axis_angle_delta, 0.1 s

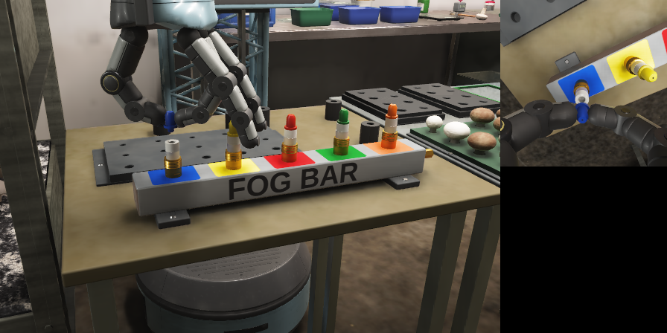R 832 -241 119, 2 1 -100, 43 90 2, 9, tips 0 -19 158, 30 100 173, 0 14 160, -30 101 173. Camera 1384 -299 293, -89 25 -39, 27 96 0

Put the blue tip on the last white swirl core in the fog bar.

position: -0.1 0.1 -1.1; rotation: 0.84 -0.55 0.07 0.4; gripper: 0.0; thumb: 0.0 0.3 -0.2; index: 0.0 0.0 0.0; middle: 0.0 -0.5 -0.3; ring: 0.0 0.0 0.0
